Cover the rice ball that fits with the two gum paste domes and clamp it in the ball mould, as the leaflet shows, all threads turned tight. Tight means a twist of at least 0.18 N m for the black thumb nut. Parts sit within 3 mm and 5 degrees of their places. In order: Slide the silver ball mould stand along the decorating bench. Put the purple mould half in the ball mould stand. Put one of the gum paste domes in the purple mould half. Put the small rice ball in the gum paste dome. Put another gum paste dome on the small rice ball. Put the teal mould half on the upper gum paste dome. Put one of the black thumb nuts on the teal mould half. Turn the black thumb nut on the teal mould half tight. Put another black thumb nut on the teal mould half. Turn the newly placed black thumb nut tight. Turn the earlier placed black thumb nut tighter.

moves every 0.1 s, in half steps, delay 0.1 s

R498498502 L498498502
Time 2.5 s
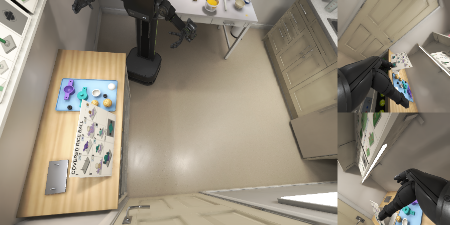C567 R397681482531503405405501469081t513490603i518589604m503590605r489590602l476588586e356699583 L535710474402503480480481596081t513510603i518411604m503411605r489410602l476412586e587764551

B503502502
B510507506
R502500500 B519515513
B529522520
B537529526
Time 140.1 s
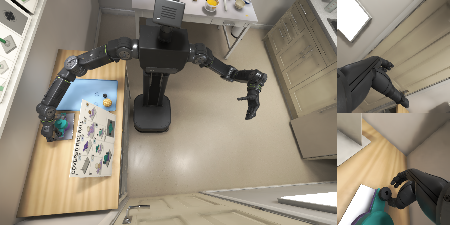C567 R362771311499600500483500402034t508519603i520565605m505566605r491534555l482533550e396707397 L615660325415503448449481584081t513510603i518411604m503411605r489410602l476412586e639715415

Rt503494501
Rt503497500
Rt503499500
Rt502501500
hold
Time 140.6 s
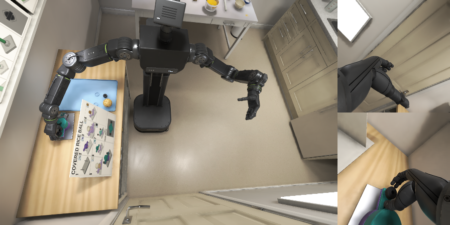C567 R365771312500600500483500401041t513512604i520565605m505566605r491534555l482533550e394704400 L615660325415503448448481583081t513510603i518411604m503411605r489410602l476412586e639714415

Rt500501500
hold
R500500500t500499500i500501500m500501500
R497500492
R500500482
R510498472
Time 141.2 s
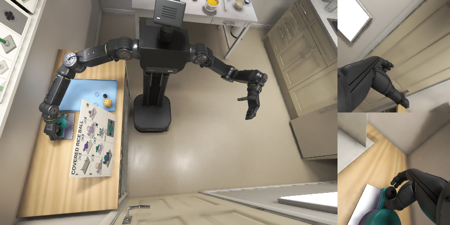C567 R364771312499600500483500401042t513512604i520566605m505567605r491534555l482533550e395705399 L615660325415503448448481583081t513510603i518411604m503411605r489410602l476412586e639714415

R522498467
R517498459t500502500
R506498453t501505500
R484498454t501509500
R467500464t498513500
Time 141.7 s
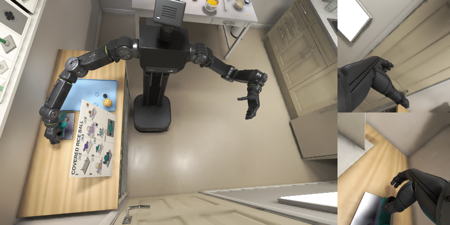C567 R367771306500600500483500401052t514502604i520566605m505567605r491534555l482533550e398708394 L615660325415503448449481583081t513510603i518411604m503411605r489410602l476412586e639714415

R458500489t494514499
R458502518t492509499
R473500542t497502500
R493498553t499497500
R519498548t501494501
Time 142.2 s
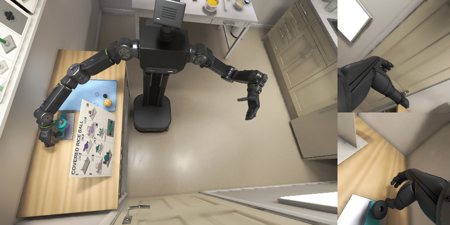C567 R359772304500600500483500401035t511519604i520566605m505567605r491534555l482533550e399709390 L615660325415503448448481583081t513510603i518411604m503411605r489410602l476412586e639714415

R535498536t502492501
R535492521t504492501
R526482513t506494501
R513468506t507497500
R505458505t504499500
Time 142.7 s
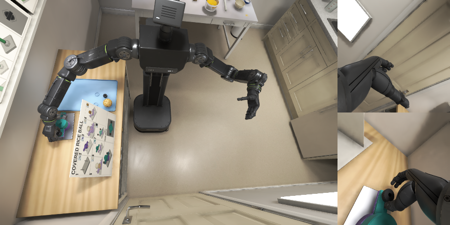C567 R364770310499600500483500401045t512509605i520566605m505567605r491534555l482533550e395705399 L615660325415503448449481583081t513510603i518411604m503411605r489410602l476412586e639714415

R501448504t500502500
R499444506
R500452512t498503500
R499464520500498498500e484446516
R500476528500496500500e484438516
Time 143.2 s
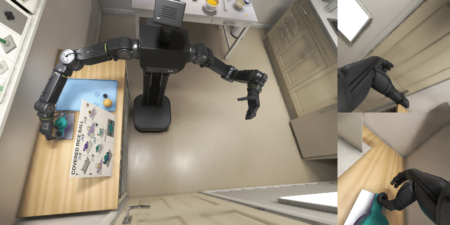C567 R364761311499600500483500401043t513511605i520566605m505567605r491534555l482533550e393698401 L615660325415503448448481583081t513510603i518411604m503411605r489410602l476412586e639714415

R498480531
R498482533500496500500e487440512
R504484528500494498500e492464515
R506484527
R506490546500490498500
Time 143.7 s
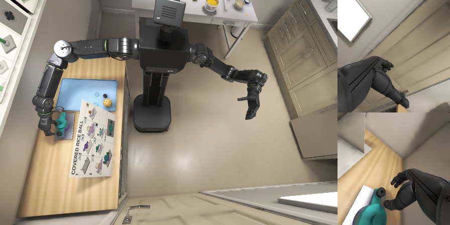C567 R363757316499600499485499401042t513512605i520566605m505567605r491534555l482533550e390687404 L615660325415503448449481583081t513510603i518411604m503411605r489410602l476412586e639714415

R499500585500486500500
R494508622500482500500
R491514644500480502500
R494514650502476502500
R502518649502474500500e553564606
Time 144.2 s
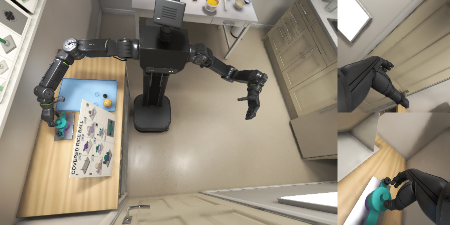C567 R363758336500600499497499400042t513512605i520566605m505567605r491534555l482533550e395703427 L615660325415503448449481584081t513510603i518411604m503411605r489410602l476412586e639714415

R515520645502468500500e553550598
R531524641502464498500e553532594
R548522629502458500500e550514588
R562522615502454498500e547508576
R574520597500450498500e543506567
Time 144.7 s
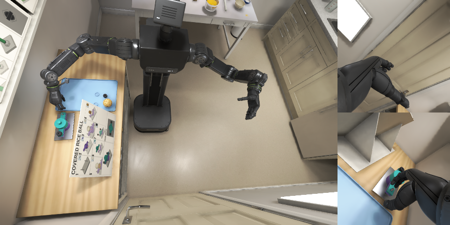C567 R366761362499600500517500401042t513512605i520566605m505567605r491534555l482533550e403709443 L615660325415503448449481583081t513510603i518411604m503411605r489410602l476412586e639714415

R583520580502450498500
R589518565502448498500
R594518552502448498500
R599516543502448498500
R602516537500448498500
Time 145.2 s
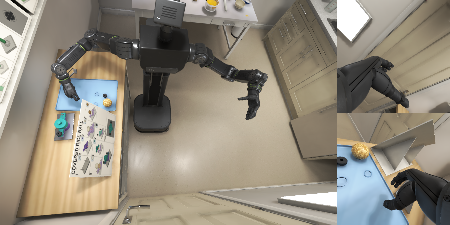C567 R383765379499600500553501415042t513512605i520566605m505567605r491534555l482533550e413710457 L615660325415503448448481583081t513510603i518411604m503411605r489410602l476412586e639714415

R604516535500450498500
R603516533499450496500
R605516530501450496500e517490522
R605516530502448498500e513486518
R601524529502450498500e510490515
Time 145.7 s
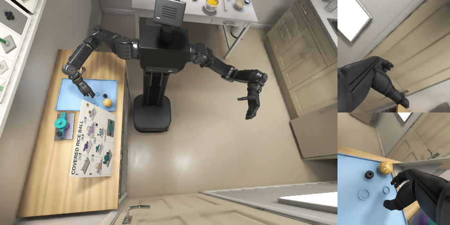C567 R404768387499600500579501438042t513512605i520566605m505567605r491534555l482533550e417708463 L615660325415503448448481583081t513510603i518411604m503411605r489410602l476412586e639714415

R597538529500452498500e509498509
R580550522499460496500e506510501
R554558515500472498500
R529548506
R510530503
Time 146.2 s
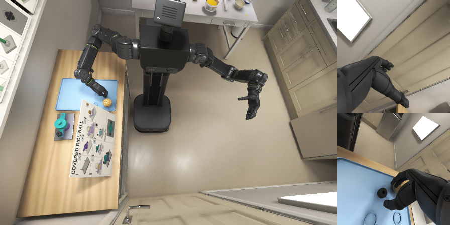C567 R420776392499600500593501462042t513512605i520566605m505567605r491534555l482533550e419710464 L615660325415503448448481583081t513510603i518411604m503411605r489410602l476412586e639714415

hold
hold
hold
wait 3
R500502498
hold
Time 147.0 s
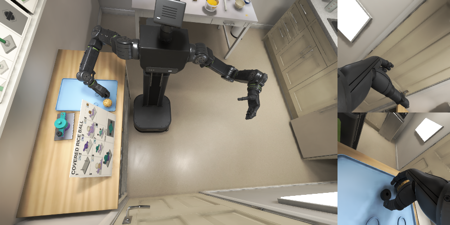C567 R420779392499600500593501464042t513512605i520566605m505567605r491534555l482533550e419710463 L615660325415503448448481583081t513510603i518411604m503411605r489410602l476412586e639714415

hold
hold
R498510500500500498500
R498520502
R498528502
R498528502
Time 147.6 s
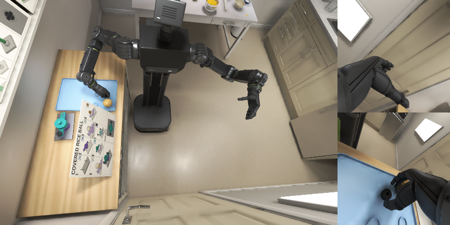C567 R420780392500600500593500464042t513512605i520566605m505567605r491534555l482533550e419711463 L615660325415503448448481583081t513510603i518411604m503411605r489410602l476412586e639714415

R500520502
hold
hold
hold
hold
Rt500505500i500495500m500496500
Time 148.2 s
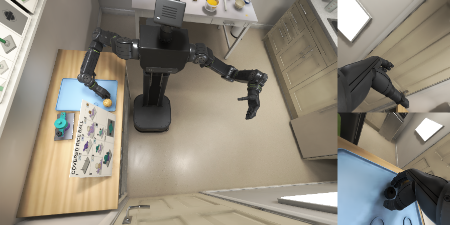C567 R420784392500600500593500464042t513512605i520566605m505567605r491534555l482533550e419713462 L615660325415503448448481583081t513510603i518411604m503411605r489410602l476412586e639714415

hold
Rm500496500
Rt500504500i500496500m500496500
Rt500504500m500496501
Rt500504500i500496501m500496501
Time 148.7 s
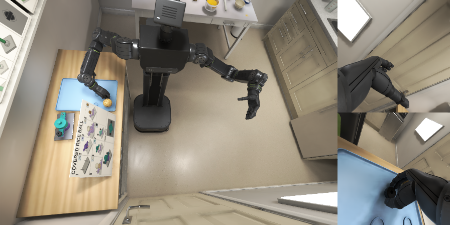C567 R420784392500600500593500464031t513518605i520560605m505561605r491534555l482533550e419713462 L615660325415503448448481583081t513510603i518411604m503411605r489410602l476412586e639714415

Rt500504500i500496500m500495500
Rt500505500i500496500m500494500
Rt500505500i500494500m500494500
Rt500502500i500499500m500499500
Rt500510498i499496499m500496498r500500499l500500499
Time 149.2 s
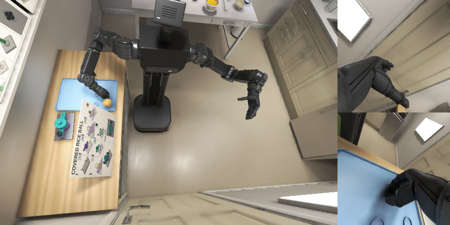C567 R420784392500600500593500464023t513520605i520556606m505556606r491534555l482533550e419713462 L615660325415503448448481583081t513510603i518411604m503411605r489410602l476412586e639714415

Rt501518494i498493497m500493496r500500497l500500498
Rt502522492i498490497m500490495l501500498
Rl501500498
R498490500t502521493i499488497m499489496r500500498l501501498
R498470500r500500498
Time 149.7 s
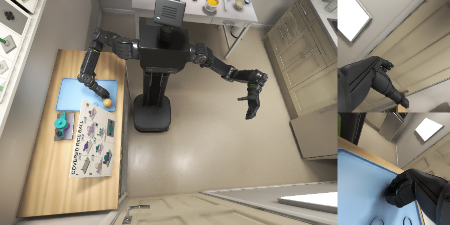C567 R420784392500600500593500464020t513523604i520556605m505556605r492534552l482533547e419713462 L615660325415503448448481583081t513510603i518411604m503411605r489410602l476412586e639714415

R496442501r500500498l500500498
R492414499500502500500
R467416494500510500500r500500498l500500498
R429440485500522500500
R396474478500534498500
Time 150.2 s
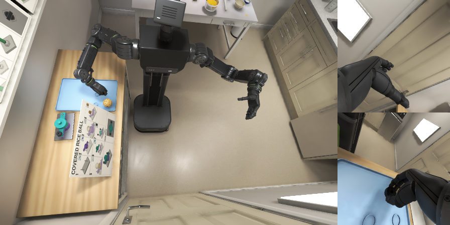C567 R416770391500600500591500459020t513523604i521555605m504555605r492534549l482534545e418707464 L616660325415503448449481583081t513510603i518411604m503411605r489410602l476412586e639714415

R381498472500540498500r500501498l500501499
R383508467500544500500
R392508464500546502500
R406504464500546502500
R418500463500548502500
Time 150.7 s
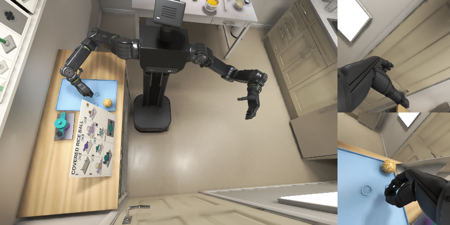C567 R394770384501600500575499434020t513523604i521555605m504555605r492535548l482535544e413711457 L615660325415503448449481583081t513510603i518411604m503411605r489410602l476412586e639714415

R426496461500548502500
R432494459500548502500
R440490460500548502500e483500478
R446488457500548502500e487504480
R450488458500548502500e495516478
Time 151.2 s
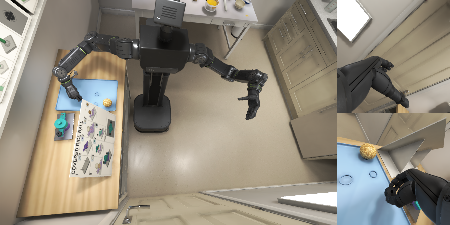C567 R380769376501600500550500413020t513523604i521555605m504555605r492535548l482535544e410712452 L615660325415503448448481583081t513510603i518411604m503411605r489410602l476412586e639714415

R454486458498548500500e499524478
R458484457498548500500e497518478
R460482455498548502500e493508481
R462480455500548502500
R466480454500550502500
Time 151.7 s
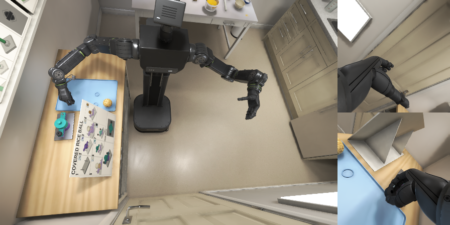C567 R372766367501600500519500402020t513523604i521555605m504555605r492535548l482535544e409715447 L615660325415503448448481583081t513510603i518411604m503411605r489410602l476412586e639714415

R470480456500550500500
R472478455498548502500
R474478455498548502500
R474476455498548502500
R474478455500548500500
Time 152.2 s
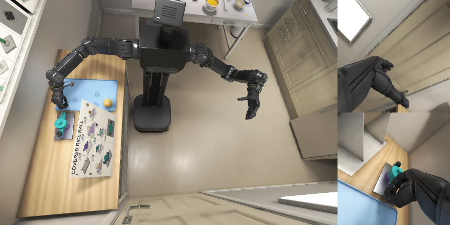C567 R366762358500600500487500401020t513523604i521555605m504555605r492535548l482535544e406714444 L615660325415503448448481583081t513510603i518411604m503411605r489410602l476412586e639714415

R476480455500548500500
R476488455500548500500
R476502455500548502500
R479516462500540502500
R486532474498528502500t501521493i497488496m501490496r500501499l500500499e494510473
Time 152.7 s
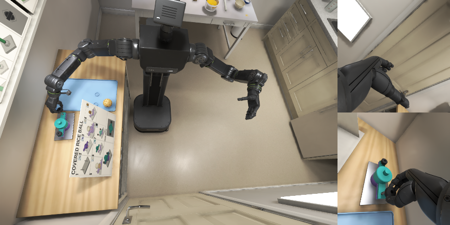C567 R361761348501600501453501412020t513523604i521555605m504555605r492535548l482535544e403715436 L615660325415503448448481583081t513510603i518411604m503411605r489410602l476412586e639714415

R492534487498516500500
R497524496
hold
hold
hold
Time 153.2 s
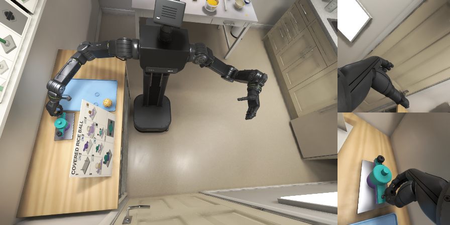C567 R360765346500600500447500415020t513523604i519555605m506555605r492536547l482535543e403716434 L615660325415503448448481583081t513510603i518411604m503411605r489410602l476412586e639714415

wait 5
R501500504
R503502506
R503506506
R503506504
R500508502
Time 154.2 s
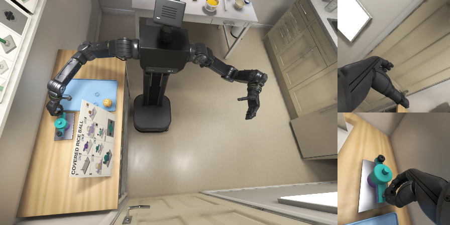C567 R360766346500600500447500415020t513523604i519555605m506555605r492536547l482535543e403716434 L615660325415503448448481583081t513510603i518411604m503411605r489410602l476412586e639714415

R500506502
R500508502
R500506502
R500506502
R500504502
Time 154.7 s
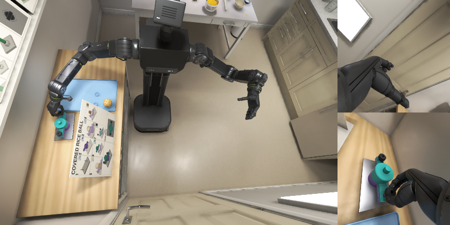C567 R360768346500600500447500415020t513523604i519555605m506555605r492536547l482535543e403717434 L615660325415503448448481583081t513510603i518411604m503411605r489410602l476412586e639714415

hold
hold
R500500502
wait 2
R500504502
R500508502
R500510502
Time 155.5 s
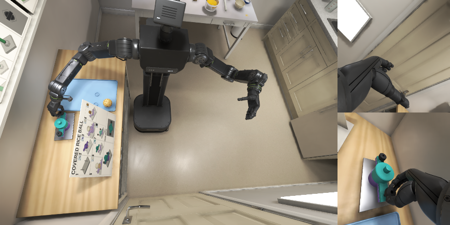C567 R360769346500600500447500415020t513523604i519555605m506555605r492536547l482535543e403717434 L615660325415503448448481583081t513510603i518411604m503411605r489410602l476412586e639714415

R500510502500504502500
R500506502500516502500
R500502502500530500500
R498502502500540500500
R498502502500544500500
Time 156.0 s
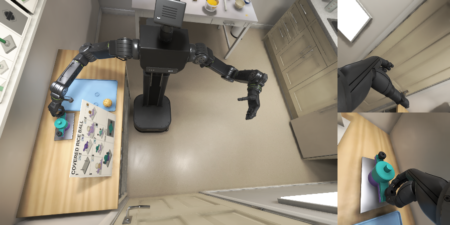C567 R360770346500600500439500421020t512523604i519555605m506555605r492536547l482535543e405720433 L615660325415503448448480583081t513510603i518411604m503411605r489410602l476412586e639714415

R498502502500546500500
R498502502500548500500
R498502502500548500500
R498502502500546500500
R498502502500532500500
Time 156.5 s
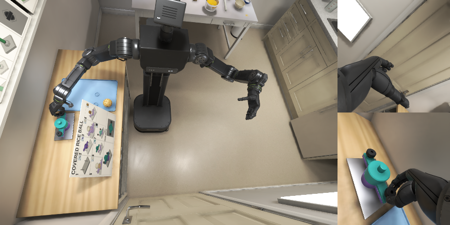C567 R360770346500600500419500442020t512522604i519555605m506555605r492536547l482535543e408725430 L615660325415503448448480583081t513510603i518411604m503411605r489410602l476412586e639714415

hold
Rt503522493i499489496
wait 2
Rt501511497i499494498m499495498
Rt499500500i499500500m500500501
Rt500499500i499501500m500501500
Rt500499500i499502500m500502500
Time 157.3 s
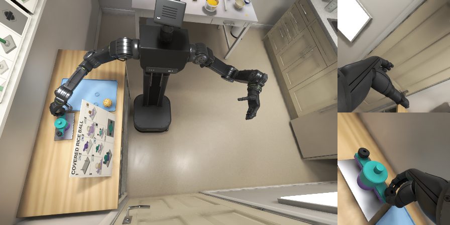C567 R360770346500600500412500453023t512521605i520556605m506556606r492536547l482535543e409727428 L615660325415503448449480583081t513510603i518411604m503411605r489410602l476412586e639714415

Rt500499499i500502500m500502499
R500500502t500498500i500503500m500503500
Rt500492500i500508500m500508500r500500502l500500502
Rm500508500r500499503l500499502
Rt500495500r500498506l501498505
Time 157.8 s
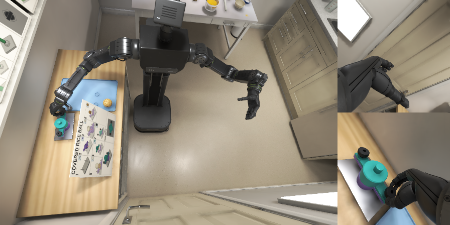C567 R360770346500600500412500453034t512515605i520562605m506562605r492536548l481535544e409727428 L615660325415503448448481583081t513510603i518411604m503411605r489410602l476412586e639714415

Rl500499503
Rr500500503l500500502
Rt501500500r500500503l500500501
R496500501r500500502l501500501
R487500496
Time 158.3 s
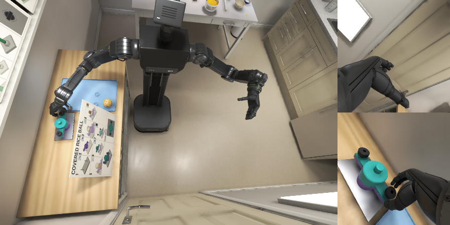C567 R360770346500600500412500453041t512512604i519565605m506566605r492534554l482533548e409727428 L615660325415503448448481583081t513510603i518411604m503411605r489410602l476412586e639714415

R484502484r500500501l500500501e487490480
R484500470l500500501
R481500462l500500501
R469500464t501503500l500500501
R456500476t501507500
